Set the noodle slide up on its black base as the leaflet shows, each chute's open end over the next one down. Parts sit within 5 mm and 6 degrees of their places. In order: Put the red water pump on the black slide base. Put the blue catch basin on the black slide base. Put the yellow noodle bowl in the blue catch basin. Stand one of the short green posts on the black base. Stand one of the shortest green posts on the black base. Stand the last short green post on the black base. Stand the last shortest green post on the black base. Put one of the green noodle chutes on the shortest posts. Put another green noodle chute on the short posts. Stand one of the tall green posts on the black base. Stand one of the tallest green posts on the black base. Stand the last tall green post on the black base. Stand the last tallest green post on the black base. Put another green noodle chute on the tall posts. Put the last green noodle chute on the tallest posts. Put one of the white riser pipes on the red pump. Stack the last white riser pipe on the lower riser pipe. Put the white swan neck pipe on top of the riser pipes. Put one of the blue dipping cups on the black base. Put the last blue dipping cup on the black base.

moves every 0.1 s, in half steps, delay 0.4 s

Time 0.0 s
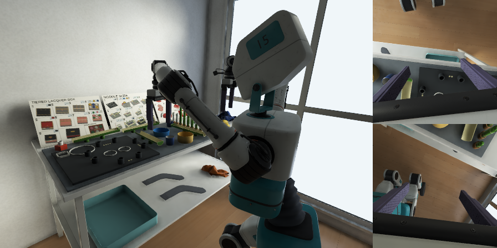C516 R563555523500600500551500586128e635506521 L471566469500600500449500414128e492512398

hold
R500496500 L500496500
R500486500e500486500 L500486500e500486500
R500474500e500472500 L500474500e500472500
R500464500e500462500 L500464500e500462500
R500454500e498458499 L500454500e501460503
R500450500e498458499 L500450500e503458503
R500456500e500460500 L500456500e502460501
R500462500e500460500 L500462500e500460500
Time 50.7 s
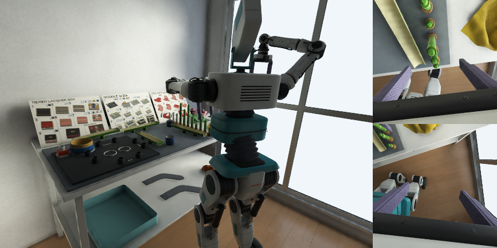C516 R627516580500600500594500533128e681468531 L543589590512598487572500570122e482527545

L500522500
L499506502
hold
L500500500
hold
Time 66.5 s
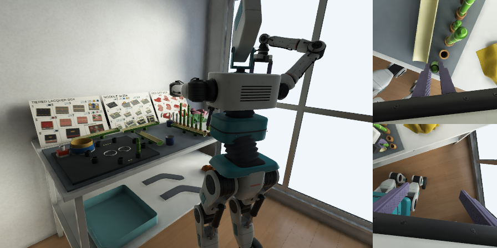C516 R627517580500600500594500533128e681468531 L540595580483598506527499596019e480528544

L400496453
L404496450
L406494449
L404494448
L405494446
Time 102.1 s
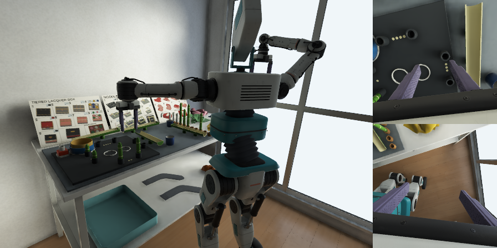C516 R627516580500600500594500533128e681468531 L423592530500600500576500565074e439523456

L545534543
L524532522
L510520508503502499500
hold
hold
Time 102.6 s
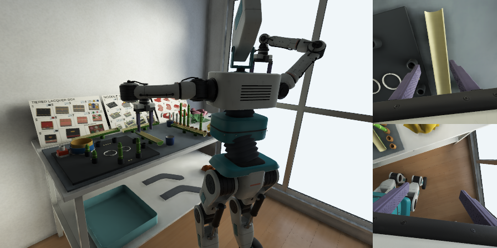C516 R627516580500600500594500533128e681468531 L440599546500600499578501563074e437527472

L500500500500500500500
L500504500
L498524499
L498546499
L499550497
L499542497
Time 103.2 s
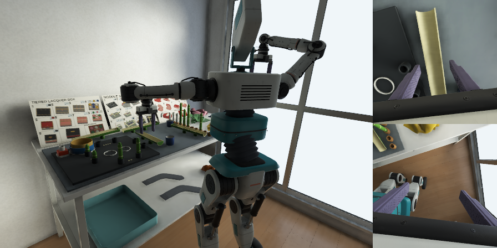C516 R627516580500600500594500533128e681468531 L442601547500600500578500562074e437528472

L498524499
L500508500
hold
hold
L500500500499500502467
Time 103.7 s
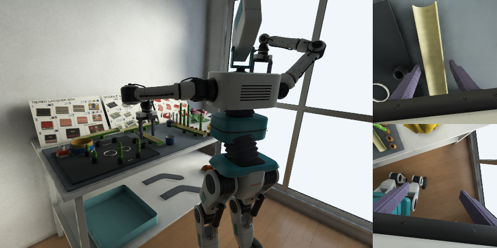C516 R627516580500600500594500533128e681468531 L441612547500600500578500563074e437530473

hold
L500500500500500500500
hold
hold
hold
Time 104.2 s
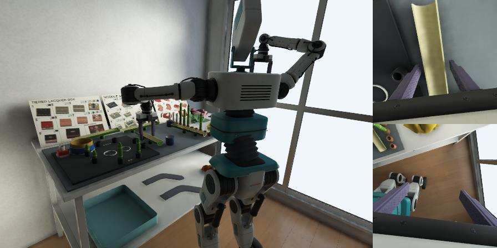C516 R627516580500600500594500533128e681468531 L441613547500600500578500563074e437530473

L500500500500500500492
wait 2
L499482497
L495460492
L482444476
L466438459500498500500
L455440444
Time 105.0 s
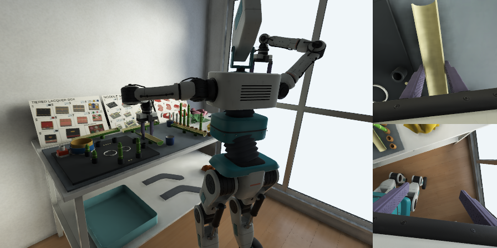C516 R627516580500600500594500533128e681468531 L441612547500600500578500563047e437530473

L450444436498498499500
L451446432498496499500
L449446433
L447448432500498500500
L446452430
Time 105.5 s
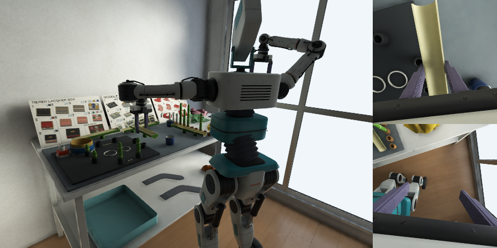C516 R627516580500600500594500533128e681468531 L431595534500600500577500563047e438524460

L445466427500496500500
L442480424
L440492421e518496460
L439500420500496500500e518498464
L439502420e516498470
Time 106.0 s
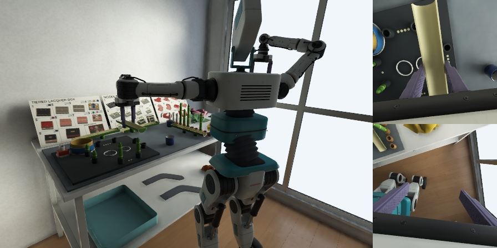C516 R627516580500600500594500533128e681468531 L418583517500600501576500565047e442520447

L439504419497496501500e513498477
L439508420
L440514423499498502500
L443522426500496500500
L449528433
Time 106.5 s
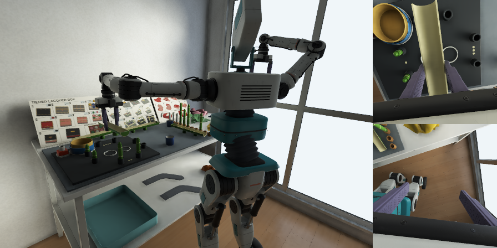C516 R627516580500600500594500533128e681468531 L399582493501600501573499568047e448519435

L464532454
L482532476
L493518491
hold
L502500501
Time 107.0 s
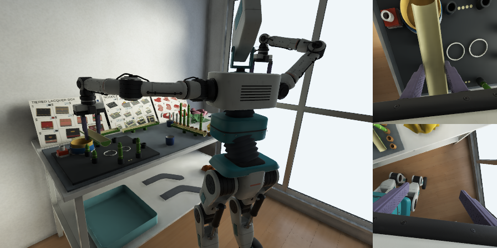C516 R627516580500600500594500533128e681468531 L386587475501600501572498569047e448518434

hold
hold
L501502498
L501506498499498502500
L500510500
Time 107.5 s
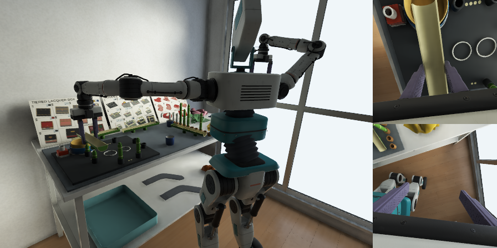C516 R627516580500600500594500533128e681468531 L384591473501600500572499569047e448518434

L502510501500500500500
L502510501
L500510500
L500512500
L500512500
L500508500
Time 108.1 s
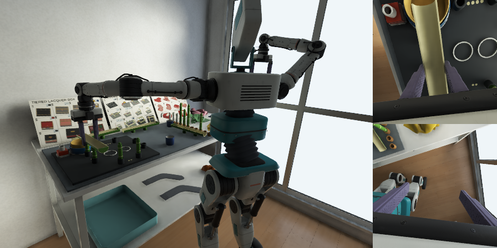C516 R627516580500600500594500533128e681468531 L385593473500600500572500570047e449518434

hold
hold
L500502500500500500515
hold
hold
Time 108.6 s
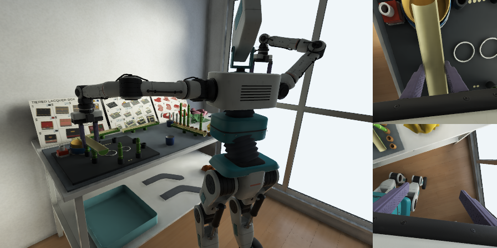C516 R627516580500600500594500533128e681468531 L384596473500600500572500570047e448518434

hold
hold
hold
L500502500
hold
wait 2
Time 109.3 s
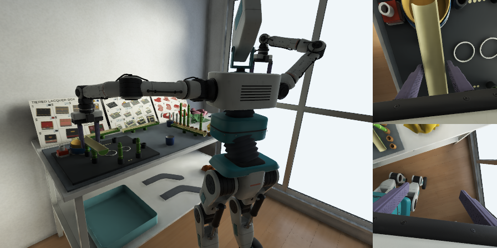C516 R627516580500600500594500533128e681468531 L384596473500600500572500570062e448518434

L500476500500500500504
L502454501e502504494
L502448507501498498500
L504454519501494498500
L512466546500486496500
L523480573500476494500
L526492594501470492500
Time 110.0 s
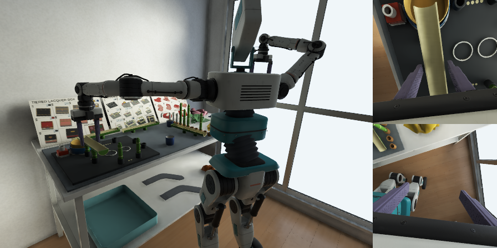C516 R627516580500600500594500533128e681468531 L385589473500600500572500570062e449519434

L527500601504468491500
L529502603504466491500
L529502603504466491500
L528504605505466491500
L528506605505466491500
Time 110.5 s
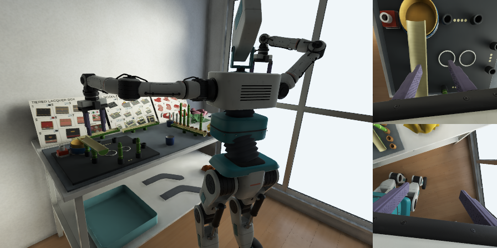C516 R627516580500600500594500533128e681468531 L390583491505600502556496583066e443520443

L528506605505466491500
L528506605507468492500
L526508604508468495500
L524510604507466494500
L526510604507466494500e495504556
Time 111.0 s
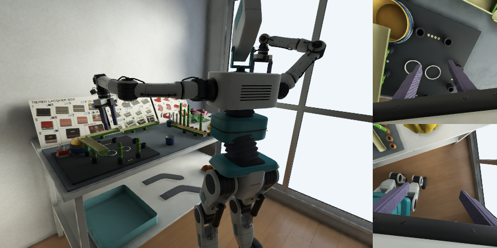C516 R627516580500600500594500533128e681468531 L398584520512599509525489596066e438523460

L526510604508466495500
L524512604510466495500
L524516604510468497500
L523516606510468497500
L523518606510466497500
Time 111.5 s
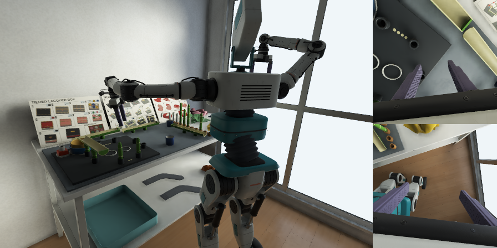C516 R627516580500600500594500533128e681468531 L405586550514597519493482598066e437525476

L522520603510466497500
L523520601510468497500
L522524599509470499500
L518530591509472499500
L512534563506480500500
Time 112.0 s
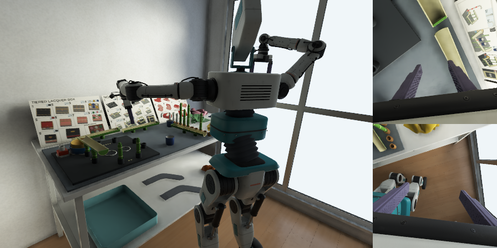C516 R627516580500600500594500533128e681468531 L412591576510595530465475590066e439528489

L507534533504488501500
L501520513
hold
hold
hold
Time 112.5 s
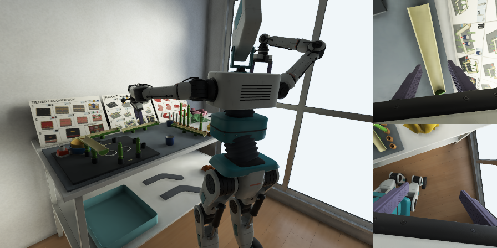C516 R627517580500600500594500533128e681468531 L417599601502592539441470575066e445534506

L501520498
L503542499
L502546501
L499534502
L500520500
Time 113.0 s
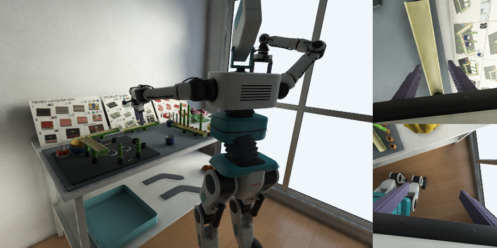C516 R627516580500600500594500533128e681468531 L417602602501592539440469574066e445535507

hold
hold
hold
L501500498500500500460
L501500498500500500460
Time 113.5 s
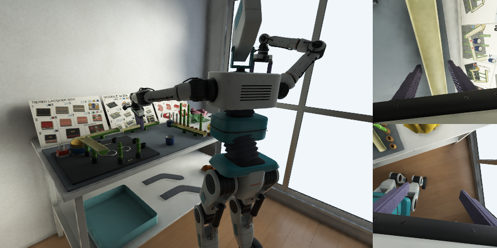C516 R627516580500600500594500533128e681468531 L418610603501592539440469574066e446538508

L500500500500500500460
L500500500500500500460
L500500500500500500490
L500500500500500500490
L500500500500500500490
hold
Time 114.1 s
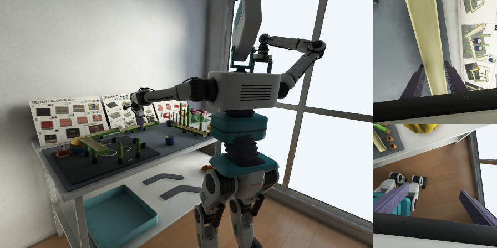C516 R627516580500600500594500533128e681468531 L418610602501592539440469574046e446538507

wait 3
L500480496
L500456489
L504438467
L508432441500498500500
L510444418
L513460404501498498500
L514472398
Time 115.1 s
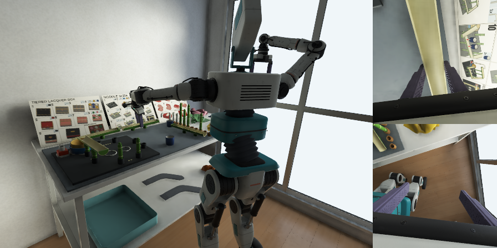C516 R627517580500600500594500533128e681468531 L418602599501592539440469574046e443534502

L514474396
L516476397499498497500
L514476396
L514476396
L514478396499498497500
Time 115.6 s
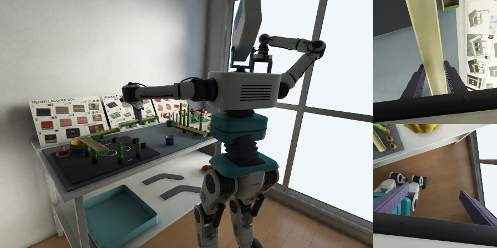C516 R627516580500600500594500533128e681468531 L421591573500592540439468573046e437528473

L514478396e531474405
L514476396e541478404
L514476396500498500500
L513478394
L514478396498498499500
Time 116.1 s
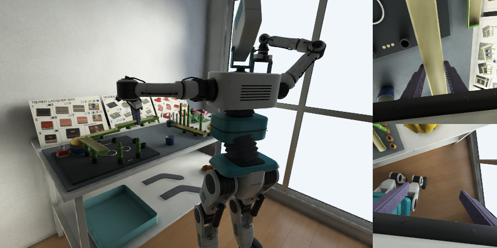C516 R627517580500600500594500533128e681468531 L425584544499592540437469571046e443520444

L514478396e568490423
L513480395499498497500e576494426
L513482395e582494431
L514484396500498500500e586502439
L514486396e587504448
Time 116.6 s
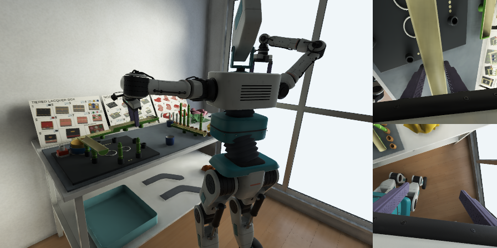C516 R627516580500600500594500533128e681468531 L429578518498592540436469570046e456515424

L514490398498498499500e583504457
L513496406e575506467
L508510435e548518480
Re498498499 L504522463e523568490
L500518483e503576499
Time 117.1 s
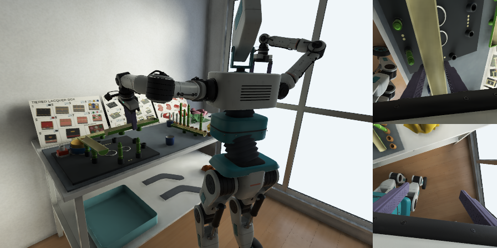C516 R627516580500600500594500533128e681468531 L433574486498592540434469568046e484515403

Le500536500
L500500500
L500500500500498500500
hold
L500500500
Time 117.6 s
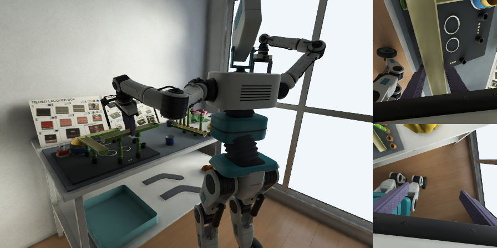C516 R627516580500600500594500533128e681468531 L434577476498592540434469568046e491526400

L502502501e499528502
L502506501502500501500e494562510
L497508501e496570511
L498510499e494564515
L500510500e493556517
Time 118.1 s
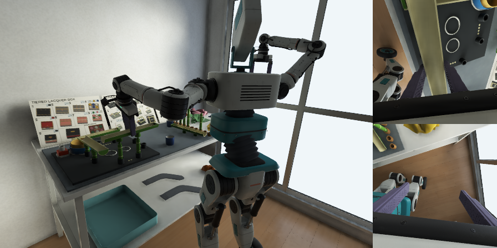C516 R627516580500600500594500533128e681468531 L434577476498592540434469568046e491529400

L500512500e491560522
L500510500e488570532
L497510501498500499500e483574538
L499508502e483564538
L499504502e491534522
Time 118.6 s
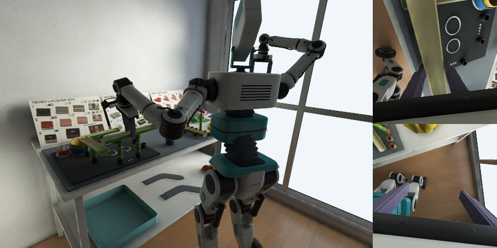C516 R627516580500600500594500533128e681468531 L434580476497591540434468568046e490547405

Le497510507
hold
hold
L500500500
hold
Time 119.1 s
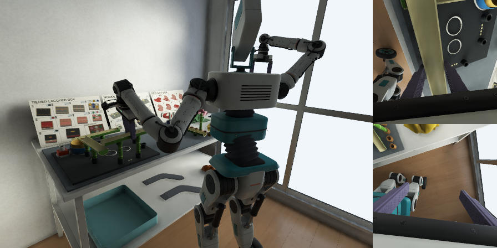C516 R627516580500600500594500533128e681468531 L434581477497592540434469568046e487560412

hold
hold
L500500500500500500516
hold
hold
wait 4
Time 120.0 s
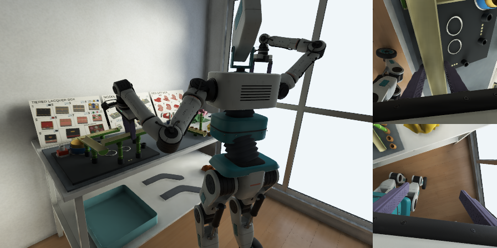C516 R627516580500600500594500533128e681468531 L434581477498592540434469568047e487560412

hold
L500480500e495482492
L502460501502500501500e492460482
L511450511500502500500e488442476
L524452526498504499500e485434477
L542464553496506499500e477440487
L560478573496508499500e467460502
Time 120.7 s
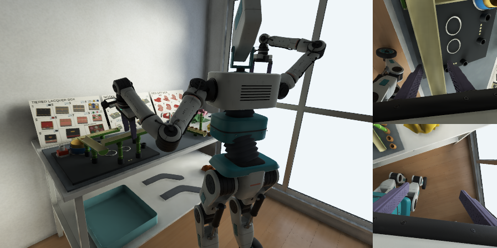C516 R627516580500600500594500533128e681468531 L434577477497592540434469568062e486556410

L567486582495510496500e450474517
L568490584495510496500e437474529
L568494584495510496500e429470539
L569496582495510496500e425468550
L568494584495510496500e418464563
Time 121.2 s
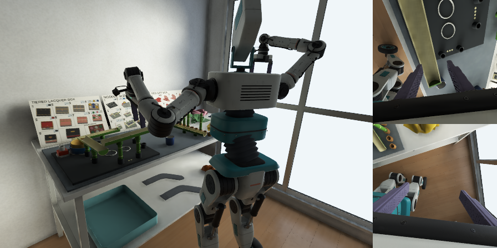C516 R627516580500600500594500533128e681468531 L447568492501593536438472573062e477542409

L568494584496510499500
L568496584496510499500
L568496584495510496500
L568496584495510496500
L567496586496510499500
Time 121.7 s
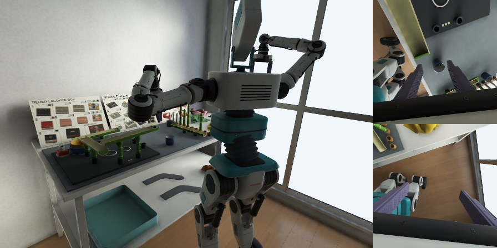C516 R627517580500600500594500533128e681468531 L466567515506595530444478580062e455531426

L568498584496510499500
L568498584495510496500e480458634
L568500584494510498500
L566500585496510499500
L566502584496512499500e521470622
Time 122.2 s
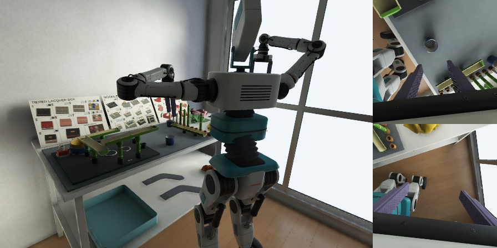C516 R627516580500600500594500533128e681468531 L484566536510597524451484586062e440520453

L566502584496512499500
L568502584496510499500
L566504585494508498500
L566506585494510498500
L566508585496510499500
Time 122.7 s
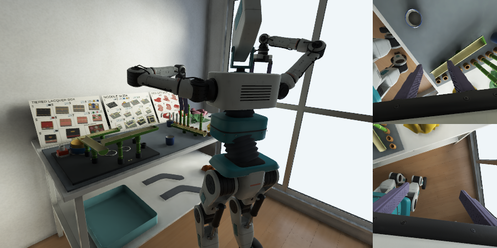C516 R627516580500600500594500533128e681468531 L503567559514598517460490591062e440510491

L564508585498510499500
L563510582496510500500
L558516578496510500500
L549526568498508499500
L528538543
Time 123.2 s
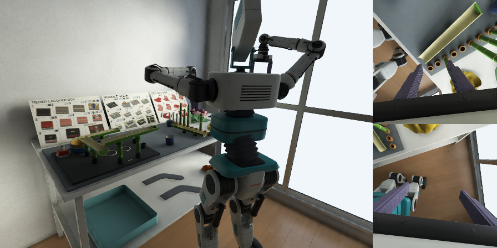C516 R627516580500600500594500533128e681468531 L524569584516598508470497595062e459508526

L509548521
L497560507
L497566503
L497558501
L498544499500502500500
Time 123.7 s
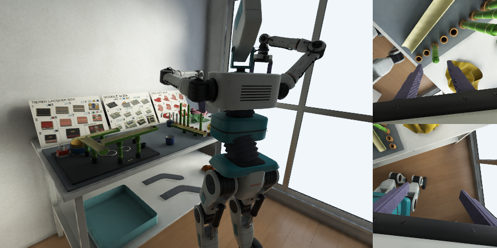C516 R627517580500600500594500533128e681468531 L535576598517599504475501597062e474511539

L498522499
L500506500
hold
L500500500
L500500500500500500460
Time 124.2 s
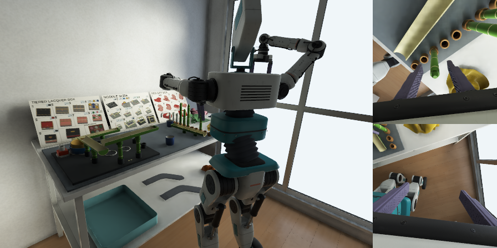C516 R627516580500600500594500533128e681468531 L535591599517598504476500597062e474519540

L500500500500500500460
L500500500500500500460
hold
L500500500500500500460
hold
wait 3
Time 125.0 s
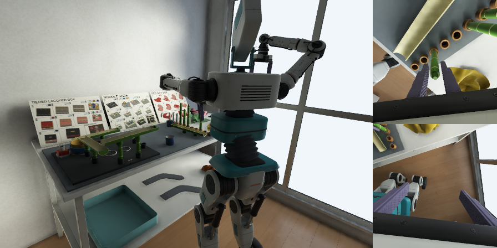C516 R627516580500600500594500533128e681468531 L535591599517598504476500597022e474519540

hold
L500476500
L498454499
L490444492
L481444482
L459454463e456468464
L437466441e436476445
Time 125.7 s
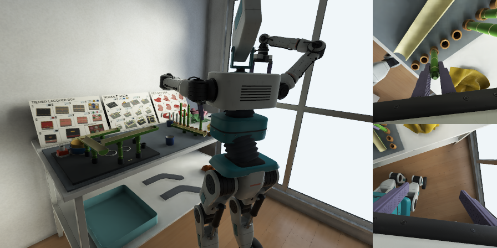C516 R627516580500600500594500533128e681468531 L535589599517598504476500597019e474518540

L424478430
L421488427
L421492427
L421492427
L419492426
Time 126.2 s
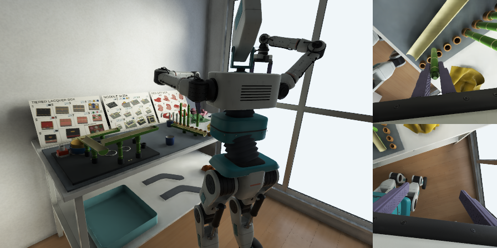C516 R627517580500600500594500533128e681468531 L524575589517598505476499597019e460510528

L419494426
L421494427
L421494427
L419496426
L420498428
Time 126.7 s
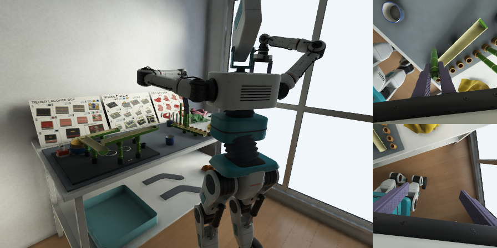C516 R627516580500600500594500533128e681468531 L504573570517598505476499597019e446512508

L420498428
L421500427
L421502427
L421504427
L421506427
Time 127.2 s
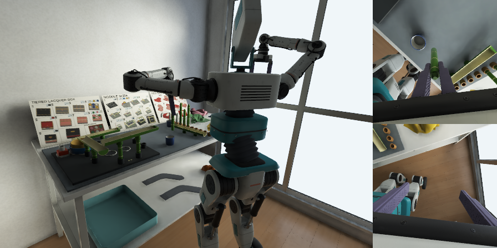C516 R627516580500600500594500533128e681468531 L479571548517598505476499597019e437517474

L421508427
L422512429
L428518436
Re502500501 L449526455e518516460
L471530474
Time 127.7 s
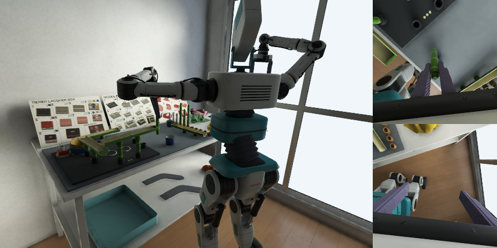C516 R627516580500600500594500533128e681468531 L457572527518598505476500597019e441522449

L488520491
L497508497
hold
hold
hold
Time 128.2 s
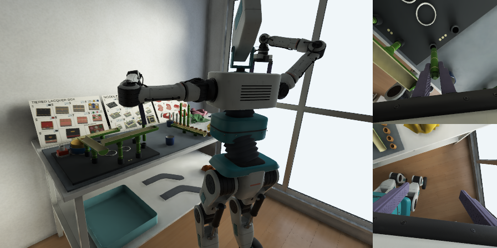C516 R627516580500600500594500533128e681468531 L443578515517598505476500597019e445525439

L502502501
L502506501
L500510500
L500512500
L500512500
L500510500
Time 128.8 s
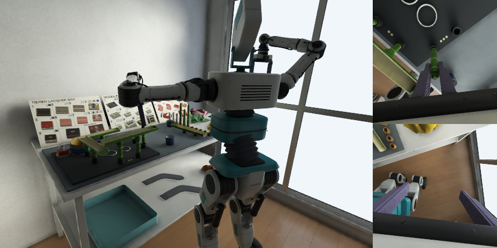C516 R627516580500600500594500533128e681468531 L443580514517598504476500597019e446525439

L500510500
L500510500
L500510500
L500512500
L500512500
